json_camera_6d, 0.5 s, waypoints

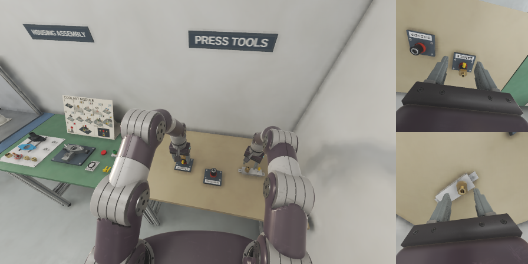R 315 195 915, 0 72 70, -82 -40 41, 52. L -87 147 803, 1 71 71, -98 -12 13, 60. Base. Camera 868, 0 -72 -70
{"right": {"position": [0.315, 0.195, 0.915], "rotation": [-0.576, 0.569, -0.586, -0.817, -0.405, 0.410], "gripper": 0.052}, "left": {"position": [-0.087, 0.147, 0.803], "rotation": [-0.181, 0.694, -0.697, -0.983, -0.124, 0.133], "gripper": 0.060}, "base": [0.000, 0.000, 0.000]}

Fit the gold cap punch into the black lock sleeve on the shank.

{"right": {"position": [0.315, 0.232, 0.952], "rotation": [-0.580, 0.567, -0.585, -0.815, -0.407, 0.413], "gripper": 0.052}, "left": {"position": [-0.087, 0.147, 0.803], "rotation": [-0.181, 0.695, -0.696, -0.983, -0.123, 0.133], "gripper": 0.060}, "base": [0.000, 0.000, 0.000]}
